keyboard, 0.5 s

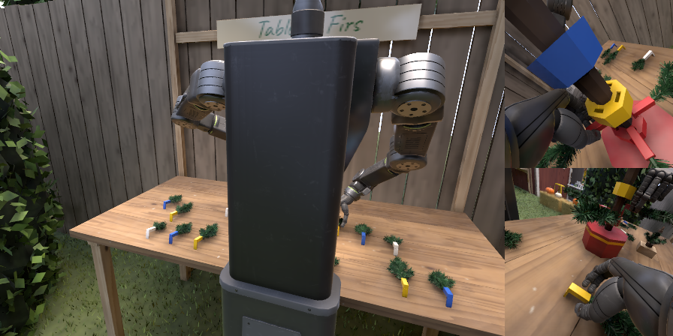R 325 508 948, -7 92 -38, -98 0 18, 25, tips 13 19 104, 20 58 105, 5 56 105, -8 34 56, -18 33 50. L 117 382 1016, 4 100 -7, -96 6 28, 7, tips 13 -27 105, 21 -46 106, 5 -47 105, -8 -36 47, -18 -35 42. Base. Camera 541, 0 29 96, 100 0 0

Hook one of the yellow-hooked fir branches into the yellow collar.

R> f1 x13 thumb 0 6 0 index 0 -6 0 middle 0 -6 0 L> f23 x7
